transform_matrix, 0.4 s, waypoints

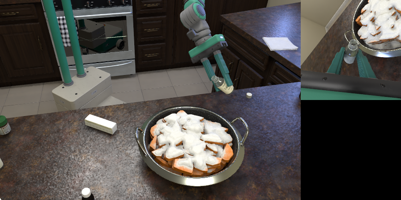R 841 -340 180, 68 -34 -64, -71 -11 -70, 35. Camera 1051 -1095 733, -44 63 -64, 83 56 -1
matrix: -0.169 -0.709 0.685 0.841 -0.932 -0.111 -0.345 -0.340 0.320 -0.697 -0.642 0.180; gripper: 0.035

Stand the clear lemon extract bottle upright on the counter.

matrix: 0.204 -0.677 0.707 0.829 -0.792 -0.539 -0.287 -0.285 0.575 -0.502 -0.646 0.169; gripper: 0.025
